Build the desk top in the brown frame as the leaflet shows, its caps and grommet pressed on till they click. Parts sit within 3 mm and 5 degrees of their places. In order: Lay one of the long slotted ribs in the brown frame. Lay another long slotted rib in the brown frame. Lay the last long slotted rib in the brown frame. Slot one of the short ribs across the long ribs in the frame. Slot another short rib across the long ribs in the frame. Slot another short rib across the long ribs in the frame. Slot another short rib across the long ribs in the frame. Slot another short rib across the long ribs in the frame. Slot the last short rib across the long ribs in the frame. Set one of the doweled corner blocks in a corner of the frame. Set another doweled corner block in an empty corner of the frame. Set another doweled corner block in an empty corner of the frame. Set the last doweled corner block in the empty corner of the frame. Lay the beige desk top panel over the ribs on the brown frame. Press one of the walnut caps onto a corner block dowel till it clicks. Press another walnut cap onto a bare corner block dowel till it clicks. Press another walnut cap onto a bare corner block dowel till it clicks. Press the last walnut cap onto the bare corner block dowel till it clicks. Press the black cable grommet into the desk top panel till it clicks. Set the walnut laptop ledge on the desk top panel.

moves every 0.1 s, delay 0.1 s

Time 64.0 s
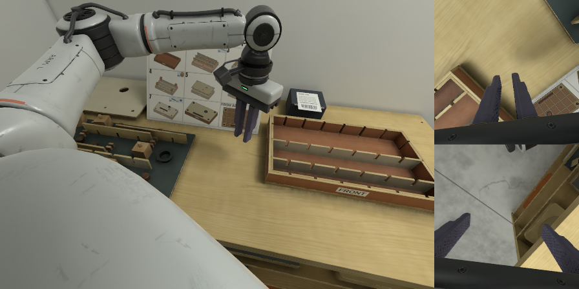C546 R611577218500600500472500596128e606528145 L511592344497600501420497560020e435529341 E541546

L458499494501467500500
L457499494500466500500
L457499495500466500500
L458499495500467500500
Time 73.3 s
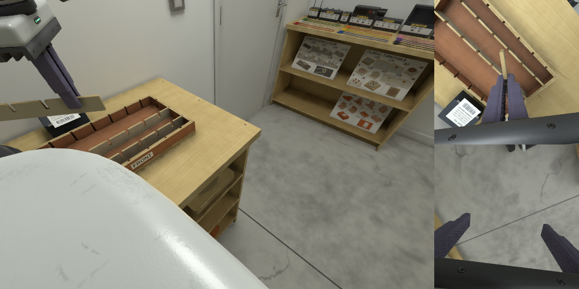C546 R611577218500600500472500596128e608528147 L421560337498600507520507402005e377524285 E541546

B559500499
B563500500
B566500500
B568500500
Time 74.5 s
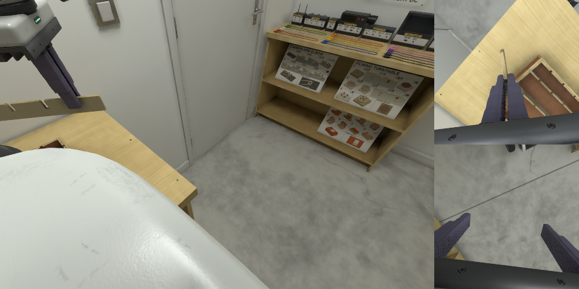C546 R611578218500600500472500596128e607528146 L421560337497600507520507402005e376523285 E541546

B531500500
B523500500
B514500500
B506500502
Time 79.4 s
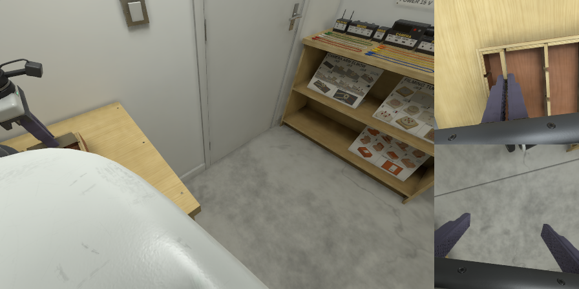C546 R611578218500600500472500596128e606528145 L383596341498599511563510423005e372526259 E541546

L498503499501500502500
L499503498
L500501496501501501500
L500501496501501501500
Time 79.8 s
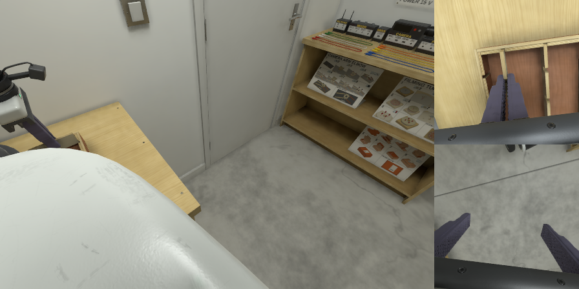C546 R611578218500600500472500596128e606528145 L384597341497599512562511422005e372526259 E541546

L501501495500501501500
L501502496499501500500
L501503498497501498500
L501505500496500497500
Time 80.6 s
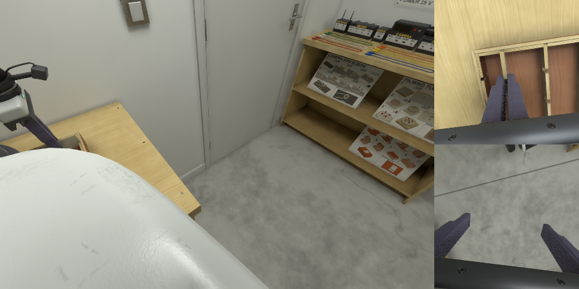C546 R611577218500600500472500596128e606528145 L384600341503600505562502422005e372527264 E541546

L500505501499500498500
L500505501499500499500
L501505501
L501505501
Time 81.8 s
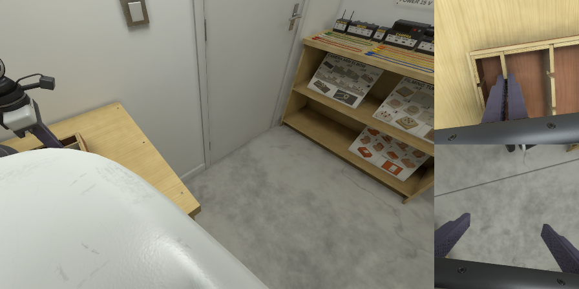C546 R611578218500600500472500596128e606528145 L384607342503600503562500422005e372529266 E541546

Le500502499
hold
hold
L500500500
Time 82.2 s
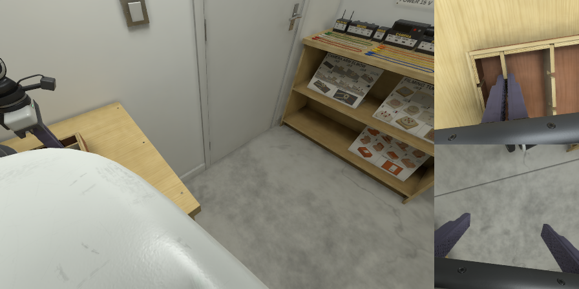C546 R611578218500600500472500596128e606528145 L384606342503600502562500422005e372529266 E541546

hold
hold
hold
L500500500500500500515
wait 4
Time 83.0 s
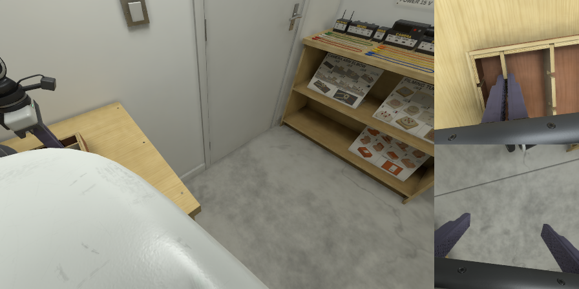C546 R611578218500600500472500596128e606528145 L384606342503600502562500422017e372529266 E541546

hold
hold
L500492500501500499500
L499482500
L501473501500503500500
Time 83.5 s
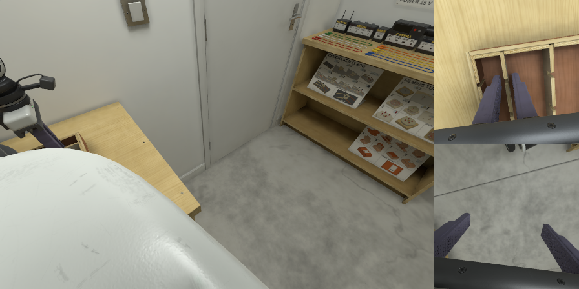C546 R611578218500600500472500596128e606528145 L384604342504600503562500422020e372528265 E541546

L503469502500506501500
L505478504500509501500
L506491505500512501500
L505499504500508500500
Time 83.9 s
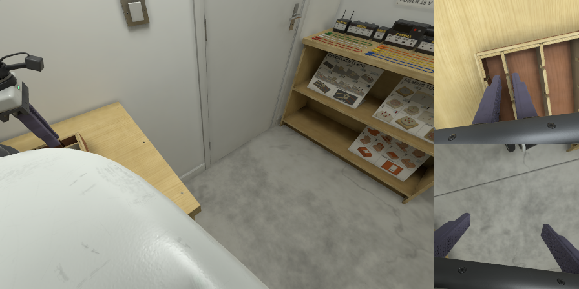C546 R611578218500600500472500596128e606528145 L386593343503600503551501414020e372526267 E541546

L502501501500503500500
L500500500
hold
B500500499
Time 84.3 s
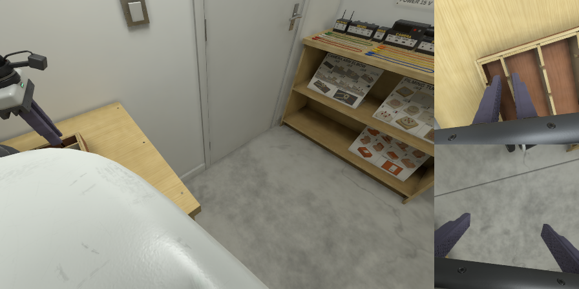C546 R611578218500600500472500596128e606528145 L386593344503600503549501413020e372526267 E541546

B500500490
B500500474
R500500499 L501500501 B500500458
L502500501 B500500450
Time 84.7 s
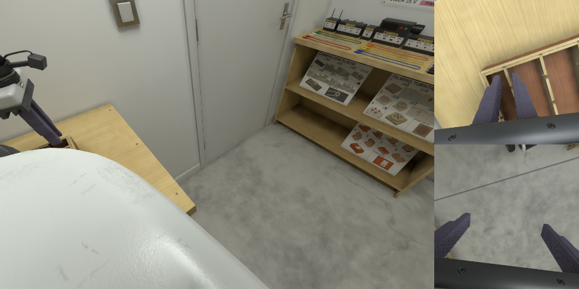C546 R611578218500600500472500596128e606528145 L386593344503600503549501413020e372526267 E541546

B500500452
R500500500 B500500463
B500500482
L499500499 B495500497
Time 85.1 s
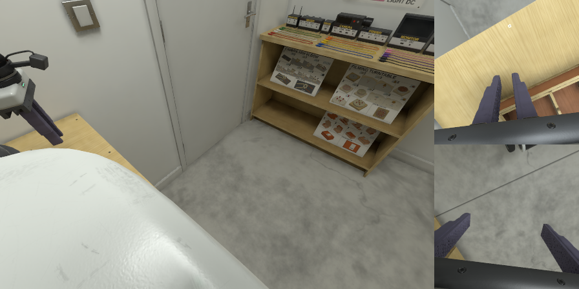C546 R611578217500600501472500596128e606529144 L386593344503600503549501413020e372526268 E541546

R500500501 L498500499 B484500502
B471500501
B460500500
B450500500
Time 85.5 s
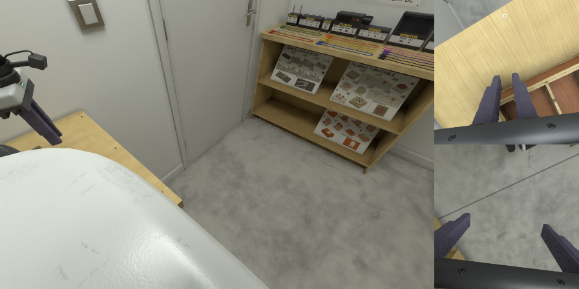C546 R611578218500600500471500596128e606528145 L386593343503600503549501413020e372526267 E541546

B443500500
B439500500
B439500500
B441500500
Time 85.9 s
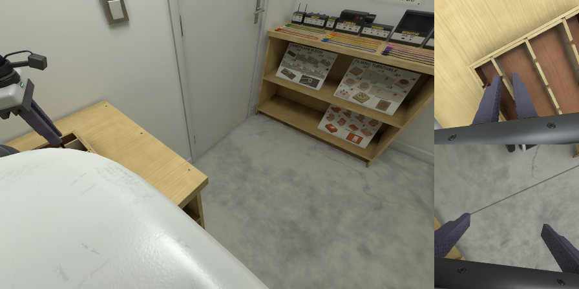C546 R611578218500600500472500596128e606528145 L386593344503600503549501413020e373526267 E541546

B445500500
B451500500
B461500500
B473500500
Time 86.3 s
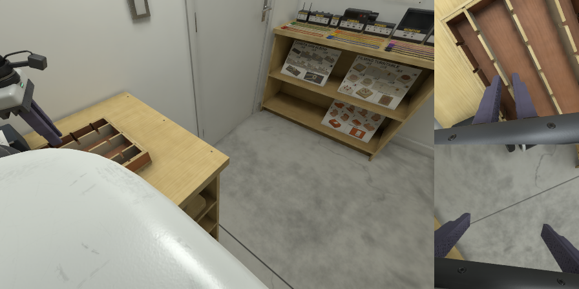C546 R611578218500600501472500596128e606528145 L386593344504600503549501413020e373526268 E541546

B485500500
B496500502
B501500508
B501500517
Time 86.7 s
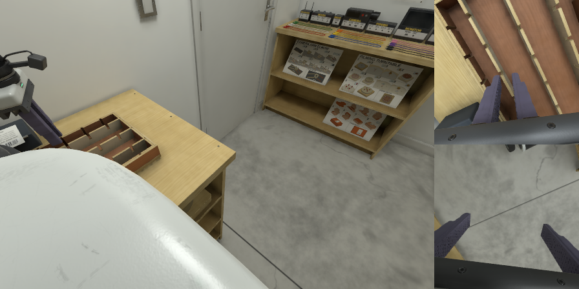C546 R611578218500600500472500596128e606528145 L386593344503600503549501413020e372526267 E541546

B500500526
R499499500 B499500535
R500500501 L499500499 B499500543
R500500501 B500500550
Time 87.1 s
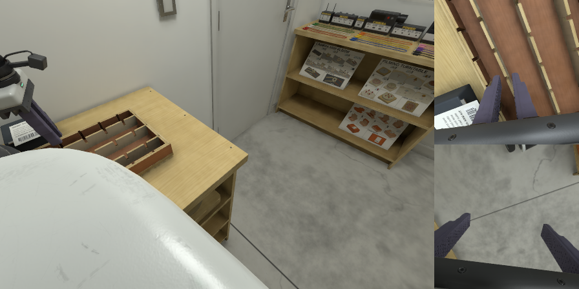C546 R611578218500600500471500596128e606528145 L386593343503600503549501413020e372526267 E541546

B500500557
R500500501 B500500563
L499500500 B500500569
Le500503501 B500500573
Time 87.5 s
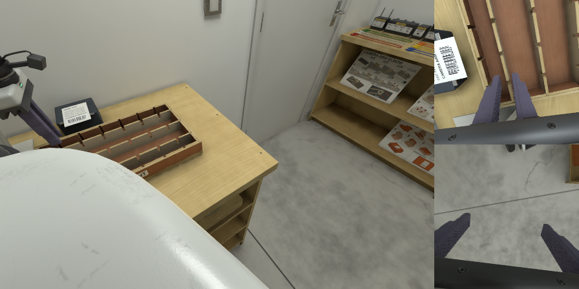C546 R611578218500600500472500596128e606528145 L386593343503600503549501413020e372526267 E541546

B500500576
L500500500 B500500578
L500500499500499500500 B500500580
B500500580
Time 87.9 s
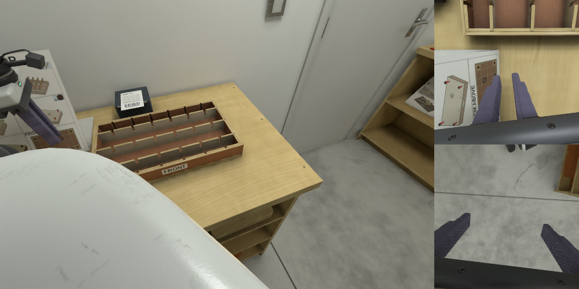C546 R611577218500600500472500596128e606528145 L386593343503600503549501413020e372526267 E541546

L500500500 B500500579
B500500576
B500500573
B500500569
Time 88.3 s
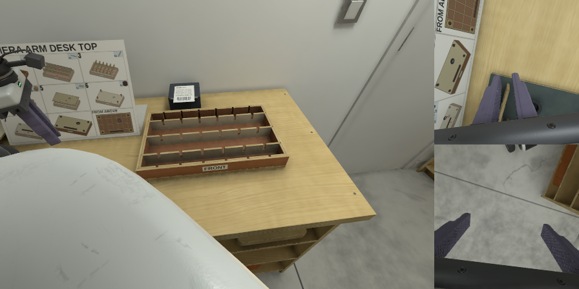C546 R611577218500600500472500596128e606528145 L386593343504600503550501413020e372526267 E541546

B500500564
B500500558
B500500552
B500500544
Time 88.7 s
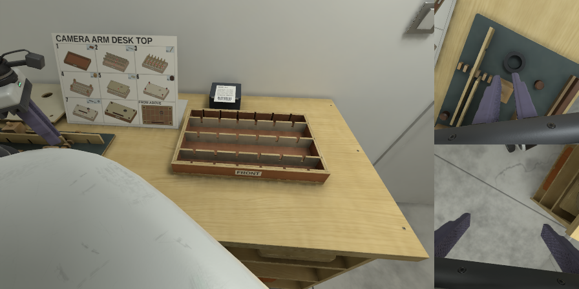C546 R611577218500600500472500596128e606528145 L386593343504600503550501413020e372526267 E541546

R500500499 L501500501 B500500536
B500500527
B500500518
R500500499 L501500501500501500500 B500500509
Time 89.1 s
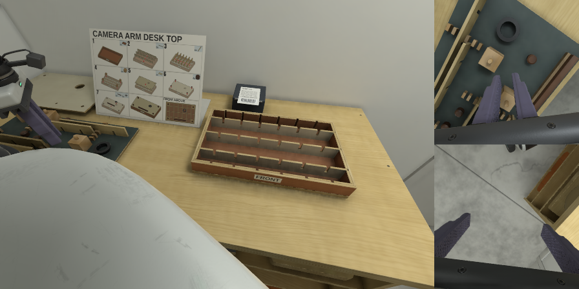C546 R611577218500600500472500596128e606528145 L386593343504600503550501413020e372526267 E541546

hold
hold
hold
hold
L505500507500505500500
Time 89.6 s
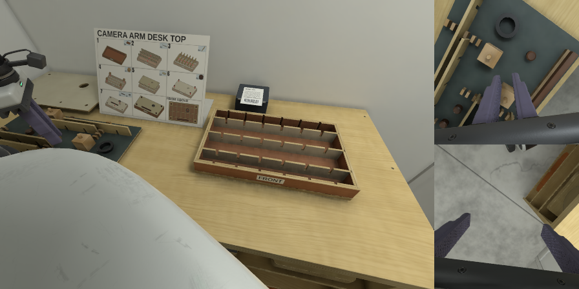C546 R611577218500600500472500596128e606528145 L386593344504600503549501413020e372526267 E541546

L511499516500512501500
L517499526499519501500
L521499534499524502500
L524499539500527502500
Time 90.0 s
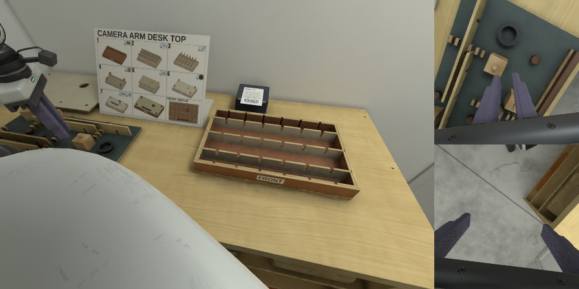C546 R611577218500600500472500596128e606528145 L392592352503600501529501404020e374526280 E541546

L526499540500529502500
L524501537500527502500
L520505531500523502500
L512510519500514501500
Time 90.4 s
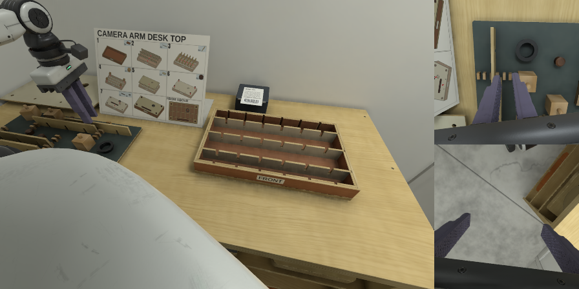C546 R611577218500600500472500596128e606528145 L402593369500600500487500401020e380529299 E541546

L504514507
L500510501
hold
hold
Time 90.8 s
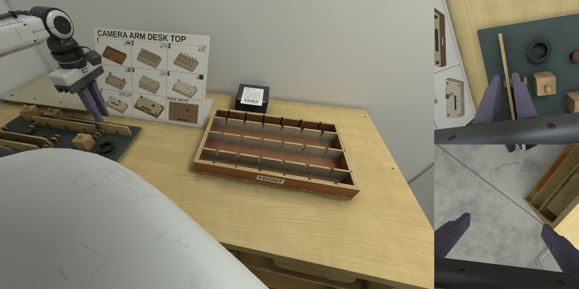C546 R611577218500600500472500596128e606528145 L405597372500600500479500402020e381529301 E541546

L499506500
L499512500
L500516499e499505499
L500518500e499504498
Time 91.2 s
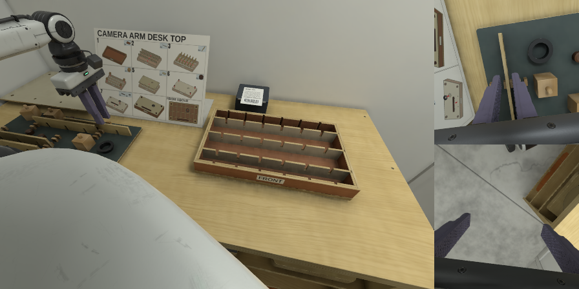C546 R611577218500600500472500596128e606528145 L404602372500600500480500402020e381530301 E541546

L500516500
L500513500
L500507500
L500502500
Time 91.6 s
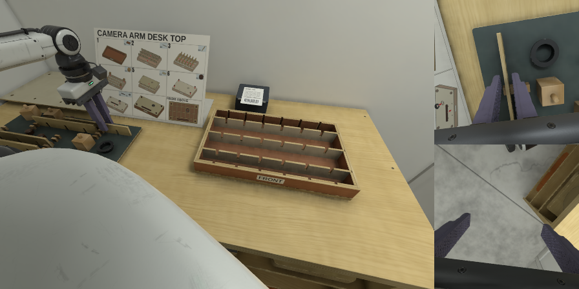C546 R611577218500600500472500596128e606528145 L404607372500600500480500402020e381530301 E541546

hold
L500500500501500500480
hold
hold
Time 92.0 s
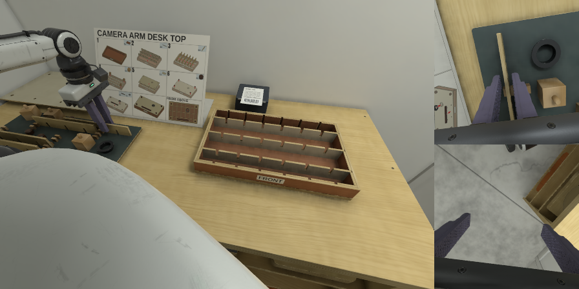C546 R611577218500600500472500596128e606528145 L404607372500600501480501402010e381530301 E541546

hold
hold
hold
L500490500
L500480500
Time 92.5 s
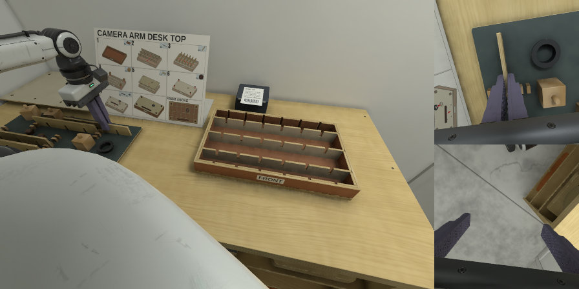C546 R611577218500600500472500596128e606528145 L404605372500600501480501402005e381530300 E541546

L500469500
L503463500
L515468497499504500500
L530477493499510499500
